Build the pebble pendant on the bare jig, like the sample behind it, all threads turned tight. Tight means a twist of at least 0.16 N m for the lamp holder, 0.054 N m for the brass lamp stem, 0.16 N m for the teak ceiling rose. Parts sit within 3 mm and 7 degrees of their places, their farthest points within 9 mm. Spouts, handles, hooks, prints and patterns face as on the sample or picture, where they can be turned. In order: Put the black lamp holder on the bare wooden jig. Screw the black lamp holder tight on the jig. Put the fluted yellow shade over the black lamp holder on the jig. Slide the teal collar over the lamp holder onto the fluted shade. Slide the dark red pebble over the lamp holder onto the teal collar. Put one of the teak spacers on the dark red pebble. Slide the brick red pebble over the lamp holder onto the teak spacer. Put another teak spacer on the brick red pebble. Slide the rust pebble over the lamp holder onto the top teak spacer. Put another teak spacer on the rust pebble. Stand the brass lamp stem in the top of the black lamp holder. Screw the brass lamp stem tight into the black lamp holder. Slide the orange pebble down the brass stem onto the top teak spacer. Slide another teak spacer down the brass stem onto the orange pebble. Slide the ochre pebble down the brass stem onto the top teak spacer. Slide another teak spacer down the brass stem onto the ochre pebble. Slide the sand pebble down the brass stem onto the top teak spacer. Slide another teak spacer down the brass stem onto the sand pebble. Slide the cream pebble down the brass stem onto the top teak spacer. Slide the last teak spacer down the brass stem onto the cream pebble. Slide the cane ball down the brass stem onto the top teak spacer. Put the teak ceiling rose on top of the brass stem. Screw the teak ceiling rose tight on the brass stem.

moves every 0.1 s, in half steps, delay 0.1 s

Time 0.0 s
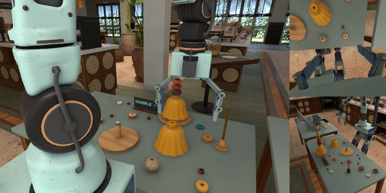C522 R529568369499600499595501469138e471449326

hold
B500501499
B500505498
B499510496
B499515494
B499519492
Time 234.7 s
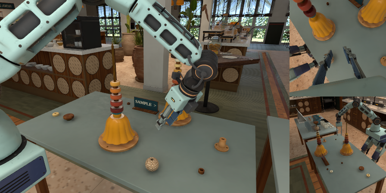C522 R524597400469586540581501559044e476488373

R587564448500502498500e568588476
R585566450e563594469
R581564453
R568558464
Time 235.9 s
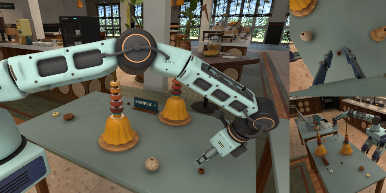C522 R553621385470586541581501558044e495521361

R500510500
R500522500
R500536500
R500540500
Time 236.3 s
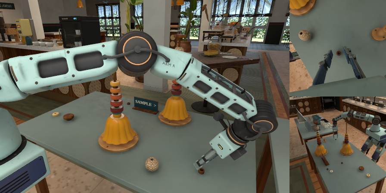C522 R553625385470586541581501558044e496524361

R500534500
R500522500
hold
hold
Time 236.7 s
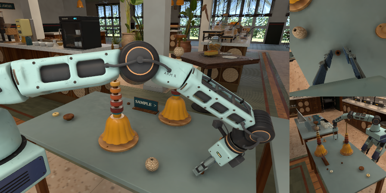C522 R553630385470586541581501558044e496528360

R500500502500500500467
hold
hold
hold
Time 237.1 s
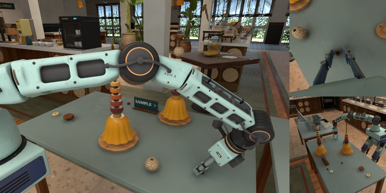C522 R553630385470586541581501558026e496528360

hold
hold
hold
hold
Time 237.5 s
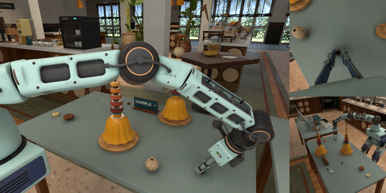C522 R553630385470586541581501558020e496528360

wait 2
R498484498
R492464501
R483430506e484434520
R471404511500498500500e473412529
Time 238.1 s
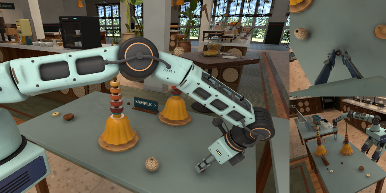C522 R552625385470586541581501558020e494520362

R460388517498496500500
R450386524498494502500
R443386529500494502500
R439390533500494502500
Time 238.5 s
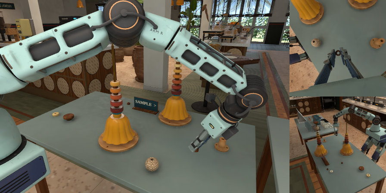C522 R543601389470587540580500560020e484497368

R436392537500494502500
R432394540500494504500e432422520
R430396542500494504500
R431398544500492502500
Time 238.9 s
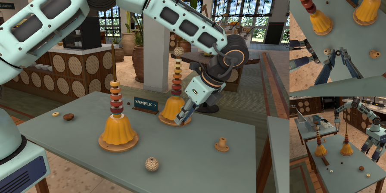C522 R529578397468587539578500563020e469479371

R429402544498492502500
R427404545500494502500
R425406547500494502500
R423406549500494502500
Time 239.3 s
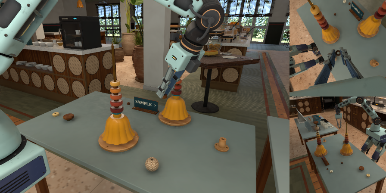C522 R513557407466587537575500567020e452465370

R423410551500494502500
R421410553500492502500
R418412554500492502500
R419416553500494502500
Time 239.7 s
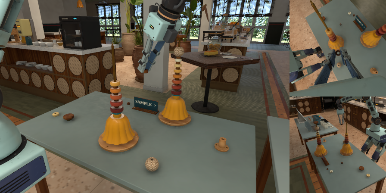C522 R499539416465587535572501570020e441458367

R418418556500494502500
R416424558500492500500
R421438553500492500500
R435454546500494502500
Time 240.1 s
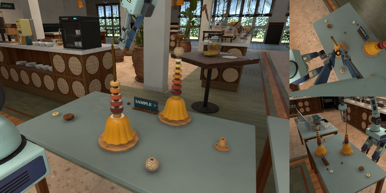C522 R478520430463587533567501574020e428453362

R455474533502496502500
R470490523502496502500
hold
R496502504
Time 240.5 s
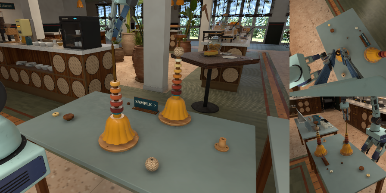C522 R469515436462587532565501576020e425452361

hold
R500500500
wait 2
R502508500
R502516500
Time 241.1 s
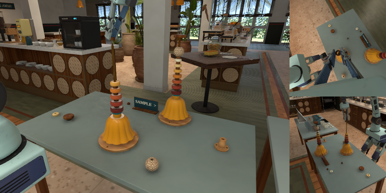C522 R469515436461587532565501576020e426452362

R500520500
R500516500
R500514498
R500516500
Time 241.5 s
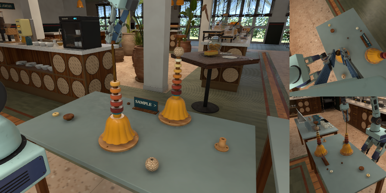C522 R469519436461586532565501576020e426452362

R500526500
R500542500e497502510
R500566500
R500586500
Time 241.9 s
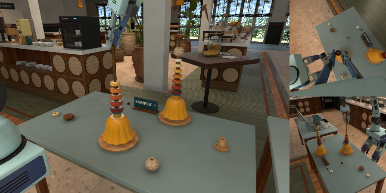C522 R469526436461586532565501576020e426453363

R502600500
R502600500
R500588500
R500576498
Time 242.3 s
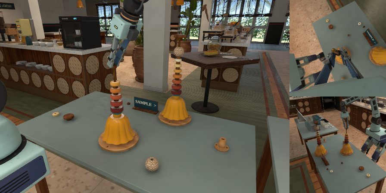C522 R469547436461586532565501576020e429455368

R500550500
R500528500
R502512500
hold
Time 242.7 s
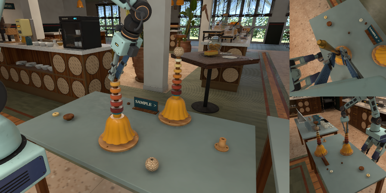C522 R469557436461586532565501576020e431456370

hold
R500500500
hold
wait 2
R500500500500500500510
